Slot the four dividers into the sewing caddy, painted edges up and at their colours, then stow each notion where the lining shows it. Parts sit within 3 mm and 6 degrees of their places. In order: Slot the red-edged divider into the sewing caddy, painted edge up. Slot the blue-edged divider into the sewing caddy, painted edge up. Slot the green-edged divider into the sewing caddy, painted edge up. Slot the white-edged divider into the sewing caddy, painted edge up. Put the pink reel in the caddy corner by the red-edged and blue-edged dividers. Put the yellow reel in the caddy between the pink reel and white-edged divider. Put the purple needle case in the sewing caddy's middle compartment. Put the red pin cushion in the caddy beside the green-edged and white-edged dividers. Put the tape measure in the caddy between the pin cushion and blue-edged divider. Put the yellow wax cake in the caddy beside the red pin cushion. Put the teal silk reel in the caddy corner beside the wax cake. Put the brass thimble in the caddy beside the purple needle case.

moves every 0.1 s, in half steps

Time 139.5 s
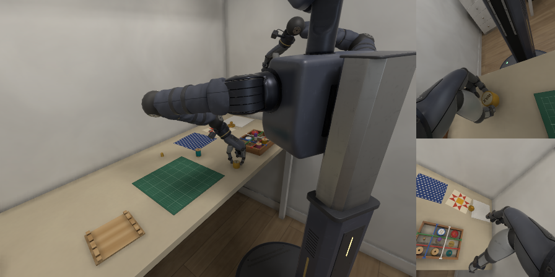C525 R582533514500600500450500587096t515488623i521606624m504606625r487607622l472604602e672508492 L530627454500600500407500538017t515476624i515433625m506457572r490460564l479460558e453543424

L500480500t501487497i502512497m500500497r500500497
L506458506499498498500t501488498i502512497m500500497l500500498
L514432517499494498500m500500497r500500497l500500498
L526420540500486500500e506460520
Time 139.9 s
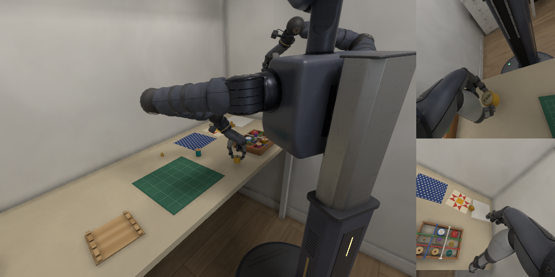C525 R582533514500600500450500587096t515488623i521606624m504606625r487607622l472604602e672508492 L531618455501600500407501536016t515476624i516433625m507457569r490460561l479460555e452539423

L545426566500476500500m500500497r500499497l500499498e518458543
L560448585500468500500
L568472597500464500500m500500497r500499498l500499498
L571488602500464500500
